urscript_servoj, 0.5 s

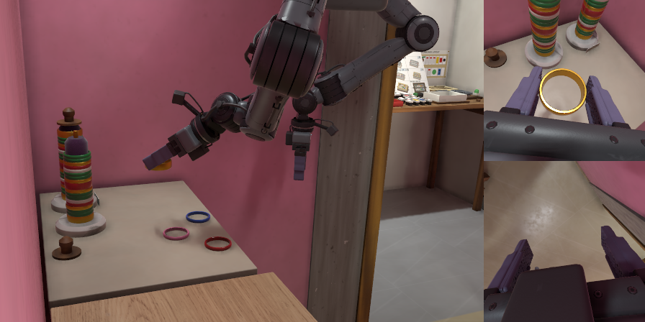R joints -55 9 -12 118 10 -63 6, 79 -215 39, 0 0 -100, 0 -100 0, 94. L joints 11 53 -83 117 52 -39 -144, 382 196 171, 81 -11 -57, -14 -99 0, 57. Torso joints 615. Base. Camera 28 1309 519, 14 -95 -29, -99 -15 3
servoj([-0.9558, 0.1641, -0.2165, 2.0626, 0.1820, -1.0926, 0.0962]) # right
rq_move(0) # right
servoj([0.1878, 0.9252, -1.4500, 2.0468, 0.9035, -0.6807, -2.5059]) # left
rq_move(99) # left
set_torso([0.615])
set_base([0.000, 0.000, 0.0000])

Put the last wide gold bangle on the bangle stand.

servoj([0.3747, 0.9571, -1.2548, 2.0976, 0.5634, -0.9519, -2.2676]) # left
rq_move(109) # left
